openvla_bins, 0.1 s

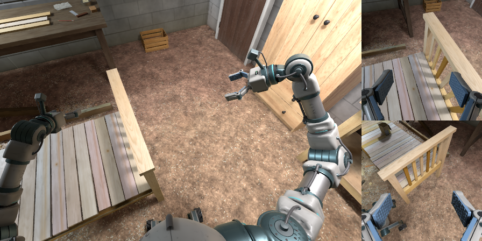R 175 -122 630, -77 15 62, 29 -78 55, 96. L -493 -38 737, -7 -35 93, 100 -6 5, 92. Base. Head -13 54. Camera 1640, 0 -58 -82

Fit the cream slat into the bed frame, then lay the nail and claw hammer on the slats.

127 128 128 128 128 128 255 127 128 128 128 128 128 244 128 126 128 128 128
